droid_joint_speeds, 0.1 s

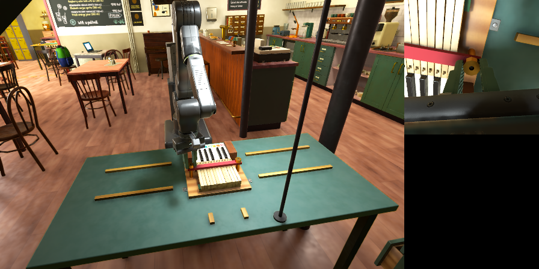R joints -6 31 102 0 47 170, 474 -22 826, 0 0 -100, 28 -96 0, 23. Torso joints 355. Base. Camera 1131 -67 1323, -86 12 -49, 16 99 -3

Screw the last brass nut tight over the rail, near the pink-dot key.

[0.00, 0.00, 0.00, 0.00, 0.00, 0.00, 0.70, 0.000, 0.000, 0.000, 0.00]
